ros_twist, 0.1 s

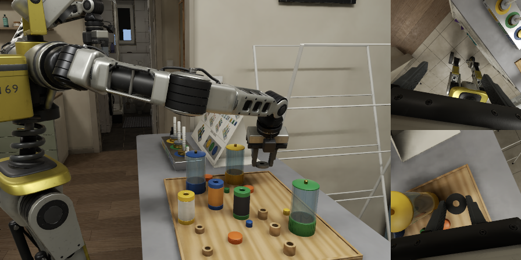R 491 -473 79, 28 28 -92, 70 -71 0, 40. L 320 180 361, 0 0 -100, 0 -100 0, 110. Base. Camera -294 -958 414, 69 68 -25, 70 -71 0

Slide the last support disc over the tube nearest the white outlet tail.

right_twist: {linear: {x: -0.005, y: 0.074, z: 0.209}, angular: {x: -0.01, y: -0.01, z: -0.12}}
right_gripper: {position: 0.035}
left_twist: {linear: {x: 0.000, y: 0.000, z: 0.000}, angular: {x: 0.00, y: 0.00, z: 0.00}}
left_gripper: {position: 0.110}
cmd_vel: {linear: {x: 0.000, y: 0.000}, angular: {z: 0.00}}
